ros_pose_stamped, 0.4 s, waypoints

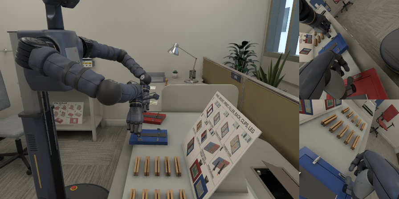R 440 -72 78, 0 0 -100, 13 -99 0, 6, tips 17 32 106, 18 62 108, 6 43 74, -10 41 66, -21 39 60. L 408 197 81, 0 0 -100, 3 100 0, 5, tips 18 -32 107, 18 -62 108, 7 -43 74, -10 -40 66, -22 -39 60. Base. Camera 600 -990 541, -11 95 -29, 99 11 -1
right_pose: {position: {x: 0.4401, y: -0.0724, z: 0.0783}, orientation: {x: -0.998, y: -0.063, z: 0.002, w: 0.001}}
right_gripper: {position: 0.0056}
right_thumb: {thumb_x: 0.0171, thumb_y: 0.0320, thumb_z: 0.1064}
right_index: {index_x: 0.0178, index_y: 0.0619, index_z: 0.1079}
right_middle: {middle_x: 0.0063, middle_y: 0.0432, middle_z: 0.0737}
right_ring: {ring_x: -0.0099, ring_y: 0.0406, ring_z: 0.0658}
right_little: {little_x: -0.0213, little_y: 0.0392, little_z: 0.0597}
left_pose: {position: {x: 0.4080, y: 0.1969, z: 0.0808}, orientation: {x: 0.017, y: 1.000, z: -0.001, w: 0.001}}
left_gripper: {position: 0.0055}
left_thumb: {thumb_x: 0.0180, thumb_y: -0.0323, thumb_z: 0.1066}
left_index: {index_x: 0.0180, index_y: -0.0622, index_z: 0.1078}
left_middle: {middle_x: 0.0066, middle_y: -0.0432, middle_z: 0.0741}
left_ring: {ring_x: -0.0095, ring_y: -0.0404, ring_z: 0.0659}
left_little: {little_x: -0.0217, little_y: -0.0394, little_z: 0.0595}
base: {forward: 0.0000, left: 0.0000, turn_left: 0.000}

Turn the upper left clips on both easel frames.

right_pose: {position: {x: 0.4402, y: -0.0723, z: 0.0782}, orientation: {x: -0.998, y: -0.063, z: 0.002, w: 0.001}}
right_gripper: {position: 0.0052}
right_thumb: {thumb_x: 0.0172, thumb_y: 0.0318, thumb_z: 0.1064}
right_index: {index_x: 0.0179, index_y: 0.0611, index_z: 0.1078}
right_middle: {middle_x: 0.0063, middle_y: 0.0434, middle_z: 0.0735}
right_ring: {ring_x: -0.0100, ring_y: 0.0407, ring_z: 0.0661}
right_little: {little_x: -0.0207, little_y: 0.0394, little_z: 0.0591}
left_pose: {position: {x: 0.4337, y: 0.2103, z: 0.0950}, orientation: {x: -0.225, y: 0.974, z: -0.001, w: 0.000}}
left_gripper: {position: 0.0052}
left_thumb: {thumb_x: 0.0180, thumb_y: -0.0324, thumb_z: 0.1066}
left_index: {index_x: 0.0180, index_y: -0.0622, index_z: 0.1077}
left_middle: {middle_x: 0.0066, middle_y: -0.0433, middle_z: 0.0743}
left_ring: {ring_x: -0.0095, ring_y: -0.0404, ring_z: 0.0660}
left_little: {little_x: -0.0215, little_y: -0.0394, little_z: 0.0596}
